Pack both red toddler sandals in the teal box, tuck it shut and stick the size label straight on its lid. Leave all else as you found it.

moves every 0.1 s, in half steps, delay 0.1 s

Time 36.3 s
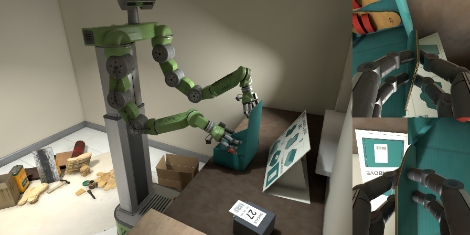C524 R570652507583552478526500597000t518488646i518502644m482507646r482493646e443634533 L604641558526593473574499567000t519511646i518497644m482491646r482505645e525617603

R523500541500566497500t500511495m500487494r500515493 L481498470498434499500i500512494
R522500535498552496500i500488494 L484500473497450497500t500490496m500513494
R516502530497536495500 L483502480495466496500
R507506522495522490500 L481504489494480492500
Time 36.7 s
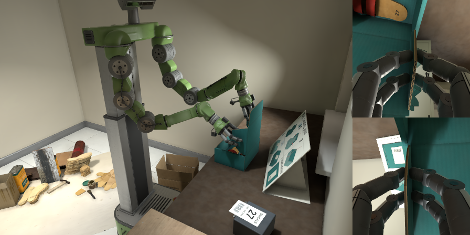C524 R573652513567550446563499578000t519490646i518504645m482505645r482491646e453632538 L601641554536592484540500592000t519510646i518496645m482493645r482507646e519619599

R497510519491512487500t500509496i500486492m500490495 L477508496491490487500
R491516516487504481500 L473514503487498481500i500514493m500510495
R487522515486500477500 L468518509486502477500
R483528514483496474500 L467524514484504473500t499491496m500508496
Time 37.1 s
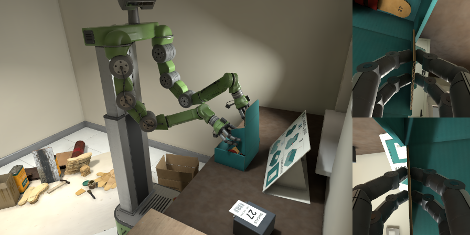C524 R572654516568538437569496572000t519490646i518504645m482504645r482490647e455632540 L597643555546587481533503594000t519509646i518495645m482494645r482509646e512624601

R481532510481494473500 L468528515484506470500
R481534507481492476500 L474528517485510471500
R482534503481490479500 L478528516489512472500m500506497
R483534498482490481500 L483528514491512474500
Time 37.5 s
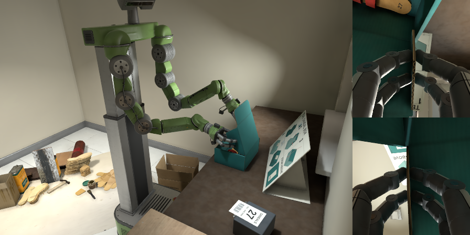C524 R569657518575517436566493575000t518490646i518504645m482505645r482491646e448635540 L591647559561573470537507593000t519509646i518495645m482495645r482509646e495633612

R485534495485490484500 L485526511491510477500
R490532496486492488500r500517491 L489522509493508481500
R494526498491494492500 L493516505496506486500
L497510500
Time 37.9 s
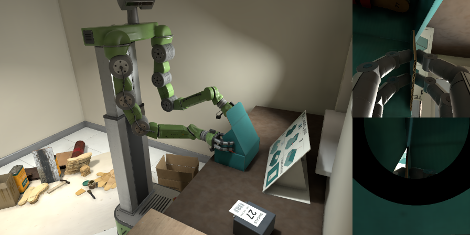C524 R566661518580500439560494579000t518490646i518504645m482506645r482492646e445637539 L589651562569561463543507590000t518510646i518495645m482494645r482508646e483637620

R500516497 Li500515492r500483492
hold
Rt500508496i500485492r500516492
hold
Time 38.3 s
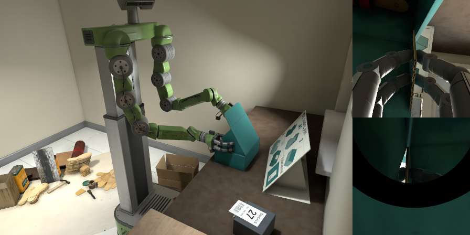C524 R566661518580498440560494580000t518490646i518504645m482506645r482492646e445637538 L589652562570560462543506590000t518510646i518495645m482494645r482508646e480637621

Lt500495498i500509496m500504499r500490496
R500510497 Lt500499500i500501500m500501500r500499500
R500508497 L493492502506506502500t500501500i500499500m500499500r500501500
R500506497 L480472514513514509500t500501500i500498500m500498500r500501500
R498504499 L464448527522526514500t500502499i500498499m500497499r500501499
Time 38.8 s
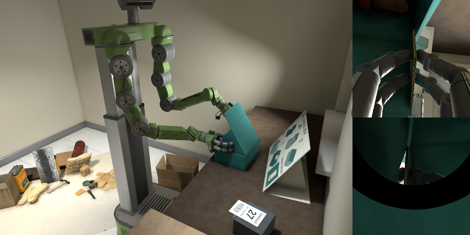C524 R566661517580499440560494580000t518489646i518503645m482506645r482492645e444637538 L588651562569562461545505589001t519511647i518494646m482493645r482510647e480637621

R498502499 L451426532532538515500t500502499i500497500m500497500r500501499
R500500500 L440410527543552508500t500508499i500490500m500491500r500507499
L429398515558566497500t500513500i500484501m500485501r500513500
L429394500564578487500t500516500i500480501m500481501r500518500
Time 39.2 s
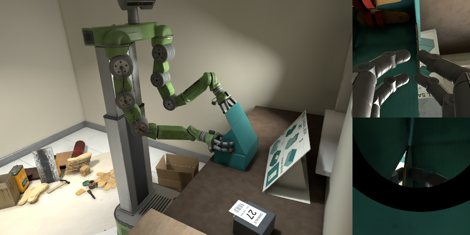C524 R566660517580499440559494580000t518489646i518503644m482506645r482492646e444637538 L576636568553575461569489572012t519517646i518489645m482487645r482514646e486635619

L440396477567586481500t500514500i500481501m500482501r500517500
L468406448563588476500t500509500m500488501r500511500
Re503502500 L503424410556588472500e560428430
Re500502500 L526442385548586472500e555428424
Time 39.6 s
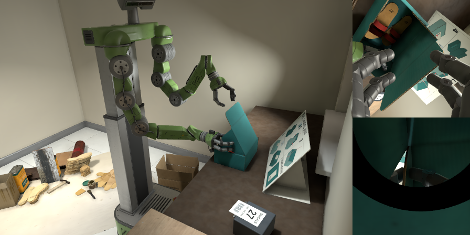C524 R566660517580500440560494580000t518489646i518503644m482506645r482492646e444637538 L567616562544584469589457510048t519533646i518469646m482468646r482532646e497625610

L532452377542582473500e550434421
Rm501490496r501516493 L529478393535568480500e543454429
L520524425525540495500e528482453
Rm501490496r501517492 L503562466515516507500e506510484
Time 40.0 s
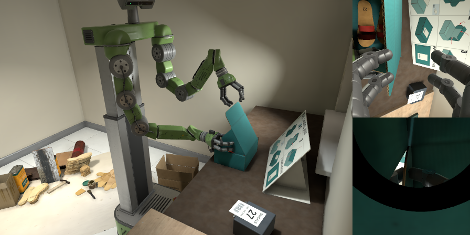C524 R566660517580500440560494580000t518489646i518503644m482506645r482492646e444637538 L573610539541587471573450453050t519533646i518467646m482467647r482533646e508611595

L482566500506504508500e482528511
L470564519
L470568522503500503500
L483576514506500505500
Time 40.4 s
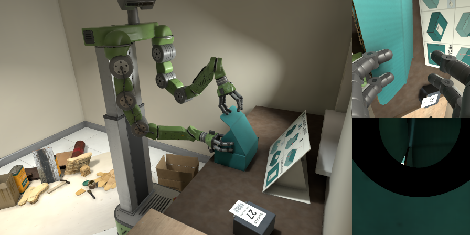C524 R565661517580499440559494580000t518489646i518503645m482506645r482492646e444638538 L569622539536590474573456448050t519533646i518467646m482467646r482533646e506615595

R500498500 L497578503506500508500
L511576494510498516500m500497501
L522570484517498526500i500498501
L527560481525500535500
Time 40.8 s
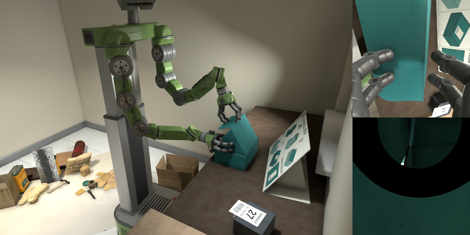C524 R565661517580499440559494580000t518489646i518503644m482506645r482492646e444638538 L569637539527594480577466445048t519533646i518469646m482467647r482533646e504619597

L524546481530500542500
L518530489525500538500i500498501m500501499
L507514495514500520500m500501500r500499501
hold
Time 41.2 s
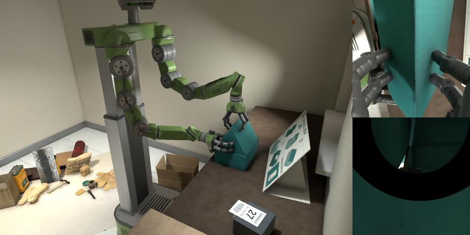C524 R566661517580499440560494580000t518489646i518503644m482506645r482492646e444638538 L573645536502600499581498442053t519534646i518464647m482465647r482535646e517607587

Ri501485491m501490496r501517492 Lt500496500i500508499m500507499r500493500
Lt500494499i500511498m500510498r500490498
Li500510498
Ri501485491m501490496r501516492 Lt500494499m500506499
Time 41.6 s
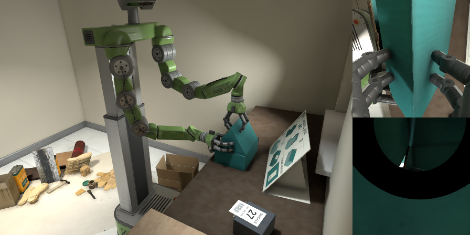C524 R566661517580499440559494580000t518489646i518503644m482506645r482492646e444638538 L573645536501600500581499442050t519533646i518467646m482469646r482535646e518605586

Li500506499r500491499
Rt500508497i501487492m501492497r501514493 Lt500496499i500505499m500503499r500493499
Rt500505498i501491495m501495498r501509496 L497502503500498500500t500495499i500506499m500504499r500490499
Rt500501499i500498499m500499499r500502499 L499502502497496497500
Rt500499500i500501500m500501500r500499500 L500502503495494496500
Rt500499500i500501500m500501500r500499500
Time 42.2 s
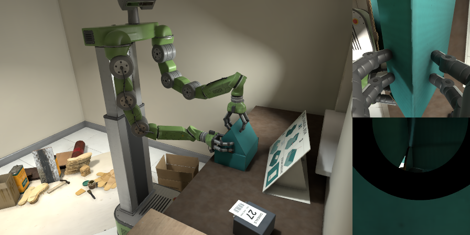C524 R566661517580499440560494580000t518488646i518503644m482507645r482492646e444638538 L573645536502600499582498443049t519532646i518467646m482469646r482534646e518606586

R492500506t500498500i500502500m500502500r500498500 Lm500505500r500492499
R470504519502498501500t500497500i500502500m500502500r500498500 L499502502
R447508534502496501500t500493500i500510500m500510500r500492500 Li500507499r500493499
R428508544500490500500i500513501m500513501r500491500 Lm500506499
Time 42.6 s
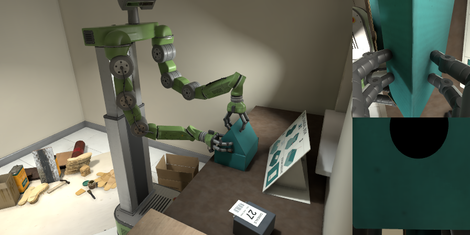C524 R564661519580500441559494580004t518486646i518506645m482509645r482489646e442638538 L574645536503600498583496444048t518531646i518467646m482468646r482532646e518607586

R419506541501488498500t500496500m500510501 L495502503500498497500
R413500528508492499500i500507501m500505501 L493504505498498496500i500505499
R413490506520504499500i500504501 L489510506495500490500
R420476468545524494500 L480522514486500480500
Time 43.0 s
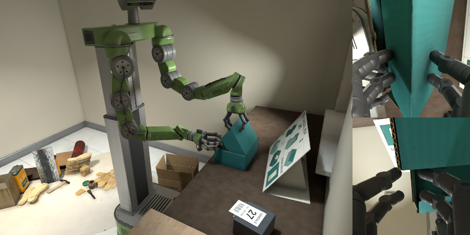C524 R548663526584502446554492584022t518480646i518518646m482520646r482481646e427639534 L573645536504600497583495445045t518531646i518469646m482470646r482531646e517608587

R432466435566540485500 L469536521481500470500m500504500
R449462427577548472500 L466544524476500466500r500494499
R460464431578550459500 L468546522476500463500
R467464434577550450500 L472550520475500462500
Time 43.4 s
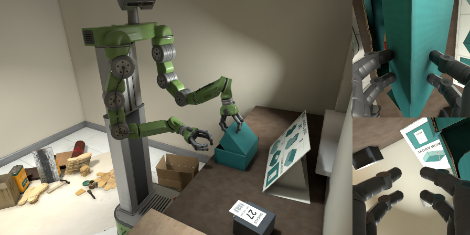C524 R534657516572519433567456560024t518480646i518520646m482520646r482480646e418637530 L569651539522596485580473446045t518530646i518470646m482470646r482531646e504621597

R470466437574548451500 L474552517475500462500
R473468442566544457500 L478550516476500463500
R478474455553536466500 L483544514478500468500m500504499
R488484477527520481500 L489526509486500480500
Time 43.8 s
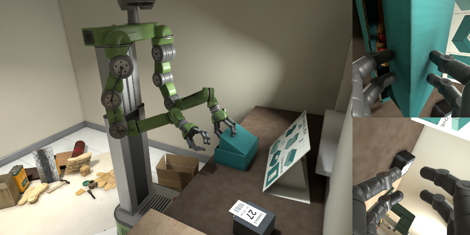C524 R527651503557536426557418504024t518480646i518520646m482520646r482480646e416636532 L565660542545584470570446453044t518530646i518470646m482470647r482531646e486633613

R495494493508506494500 L495510506
L497502503500500497500
R500500500500500500500 L499500502i500503500
hold
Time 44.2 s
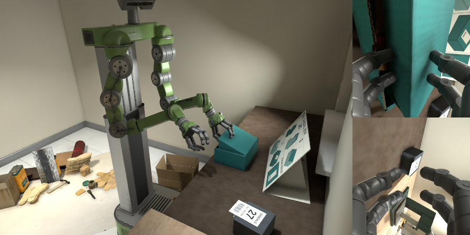C524 R525649500554540426550414489024t518480646i518520646m482520646r482480646e417636533 L564663543552578465564437457044t518531646i518470646m482471646r482531646e481635619

hold
R506508471503500497500t500497500i500503500m500503500r500497500 L495502503513498522500t500498500i500502500m500502500r500496499
R515520437507500495500 L490504505527496542500t500499500i500501500m500501500r500499500
R524532402511498494500 L493506505535496554500t500501500i500499500m500499500r500501500
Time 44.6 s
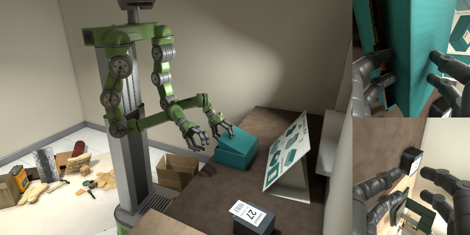C524 R526650498554541427549414489025t518480646i518520646m482520646r482480646e417636533 L563664543549581467568441455045t518531646i518470646m482470646r482531646e482635617

R531540381514496493500 L495510503537498555500t500501500i500498500m500499500r500501500
R532544369515496492500 L497516503535500554500t500502500i500498500m500499500r500501500
R533544367516496490500 L499522502530500547500
R531542366516498490500 L497522503521500531500t500501500
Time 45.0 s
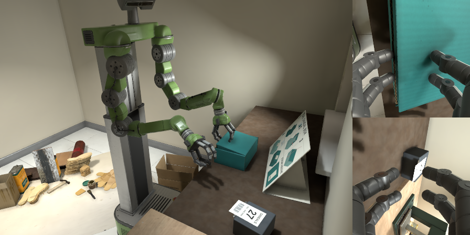C524 R532658475557545431546413481030t518477646i518523646m482523646r482478646e422637538 L561666544516598490583481447048t518532646i518468646m482469647r482534646e499627602

R531540366516498490500 L497518503513500516500
R529540369513498491500 L496512505505500507500
R528540373513496491500
R525534392512498492500
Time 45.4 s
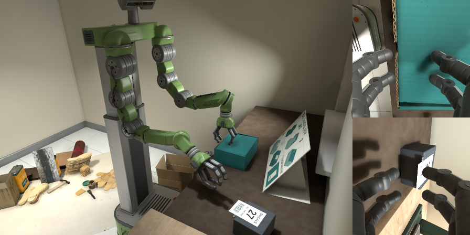C524 R539667449561548438540413472030t518477646i518523646m482523646r482477646e437637531 L561669544501600499584499446050t518534646i518467646m482468647r482535645e505622596

R519524416510498495500 Lt500499500
R511512454 Lt500499500r500498501
R503504484503500500500 Lt500499500r500498501
Lr500498501
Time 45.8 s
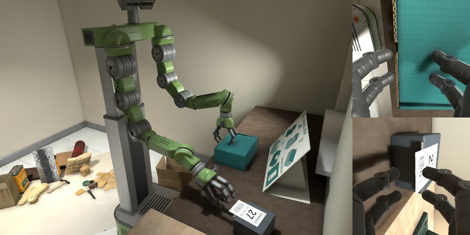C524 R544673431564550442537413467030t518477646i518523646m482523646r482477646e447635520 L561669544501600499584498446050t518533646i518467646m482468647r482535645e505622597

hold
hold
hold
R517500493t500504500i500496500m500495500r500504500 L498484506502500504500i500502500m500501500r500498501
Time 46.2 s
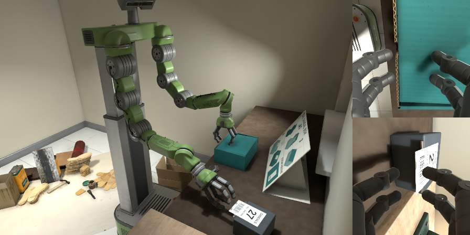C524 R544673431564550442537413466030t518477646i518523646m482523646r482477646e447635520 L561669544501600499584498446050t518533646i518467646m482468647r482535646e505622597

R532502485 L508458509495498506500t500496500i500507499m500506499r500493500
R535500480t500504500i500496500 L550446525471492515500t500500501i500499500m500499500r500499501
R527502481t500504500i500496500m500495500r500504500 L590454543447484528500i500498500
R515500489t500504500i500496500m500495500r500504500 L613466556432480536500
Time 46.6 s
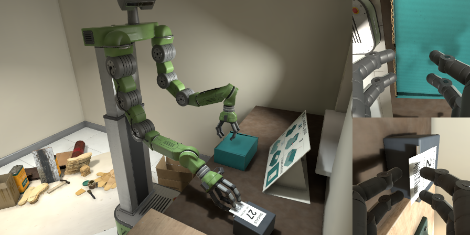C524 R549674428564550442537414466022t518481646i518519646m482518646r482481646e452633516 L567662547494599487586499450046t518532646i518470646m482470646r482531646e508620598

Rt500504500i500496500m500495500 L615474560430480535500r500501500
Rt500504500i500496500m500495500r500504500 L597480552440482527500
Rt500504500i500496500m500495500r500504500 L572484539453484520500m500499500
Rt500504500i500496500m500495500r500504500 L537490519474490512500
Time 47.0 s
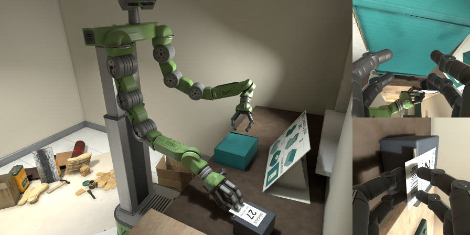C524 R551674427564550442538414467012t518486646i518514646m482513647r482485646e454632515 L588656556477580444592500462049t518533647i518467646m482468647r482533647e526615609

R497498500t500504500i500495500m500495500r500504500
Rt500504500i500495500m500495500r500504500
Rt500504500i500495500m500495500r500504500 L496500499
Rt500504500i500495500r500504500
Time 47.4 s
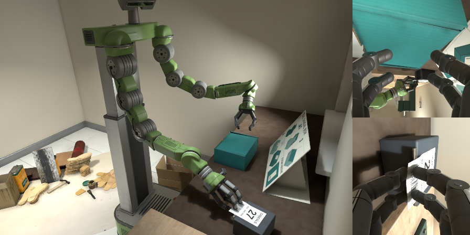C524 R551674427564550442537414467003t518491646i518509647m482508647r482490646e454632515 L591655557476574437594500465049t518533647i518467646m482467647r482533647e530613612

R500496500t500499500i500499500m500500499r500505500
R501482498m500500499
R504462495t500502499i500497498m500496498r500502499
R509442492t500507498i500491497m500490497r500506497
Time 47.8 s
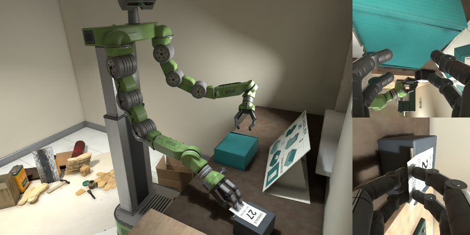C524 R551672427564550442537413467002t518491647i518508647m482508647r482493647e454632515 L591656557476574437594500465049t518533647i518467646m482467647r482533647e530613612

R512428489t500510496i500486494m500485494r500511494
R517416493t500511495i500484493m500484492r500514493
R519410506i500486493m500486493
R521432550500498500500r500514493
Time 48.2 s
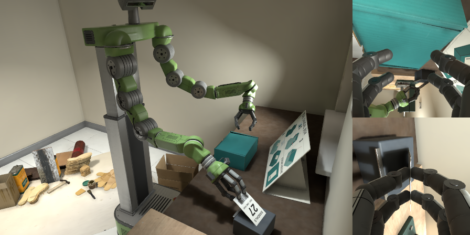C524 R554657425564550442537413467000t518493646i518505646m482504646r482493646e456630513 L591656557476574438594500465049t518533647i518467646m482467647r482533647e530613612

R521460592500496500500
R520482623500494500500 L499498502
R519490630500494500500
R518494632500494500500
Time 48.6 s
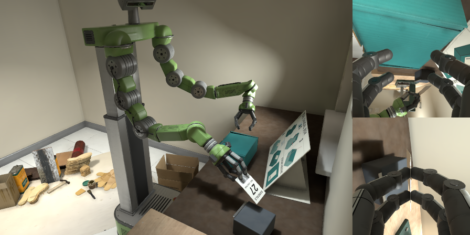C524 R558649444566550444538414468000t518494646i518505646m482504646r482493646e454631519 L591655557476574438594500465049t518533647i518467646m482467647r482533647e530613612

R519494630500494500500
R519496630500494500500
R519496630500494500500
R518496632500494500500
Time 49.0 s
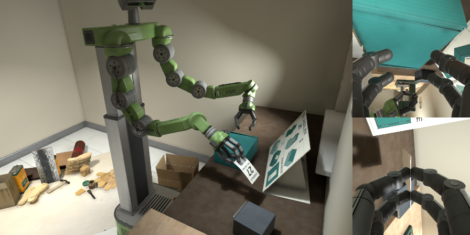C524 R562648471567550446540414469000t518494646i518505646m482504646r482493646e449633528 L591656557476574438594500465049t518533647i518467646m482467647r482533647e530613612

R518494632501494498500
R518496632501494498500
R518494629500494500500
R519494630500494500500
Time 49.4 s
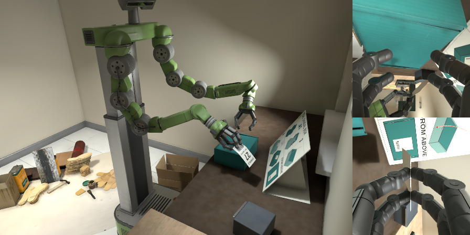C524 R566647498570550448540413471000t518494646i518505646m482504646r482493646e447634534 L591656557476574438594500465049t518533647i518467646m482467647r482533647e530613612

R518494629500494500500
R518494629502494501500
R516494625502494501500
R515494608501494498500
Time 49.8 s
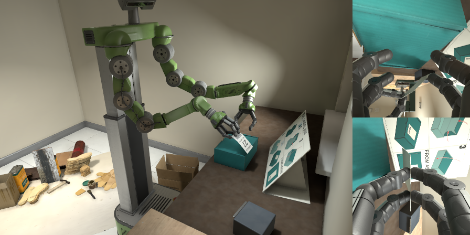C524 R570646524571550451542413472000t518494646i518505646m482504646r482493646e451633539 L591656557476574438594500465049t518533647i518467646m482467647r482533647e530613612

R510496583
R505498546
R501498514502498501500
hold
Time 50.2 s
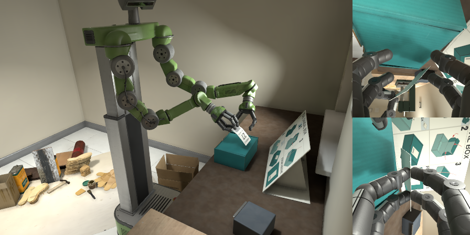C524 R573646539573549452542413473000t518494646i518505646m482504646r482493646e456631544 L591656558476574437594500465049t518533647i518467646m482467647r482533647e530613612

hold
R496500499
hold
R496498499
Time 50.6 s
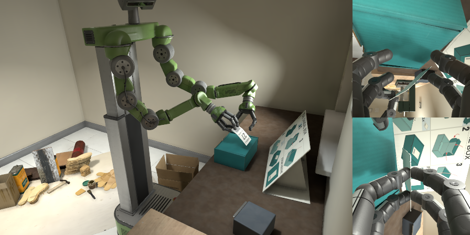C524 R573646539573550453542414473000t518494646i518505646m482504646r482493646e456631544 L591656557476574438594500465049t518533647i518467646m482467647r482533647e530613612

R494498498 L498498499
L498498499
hold
hold
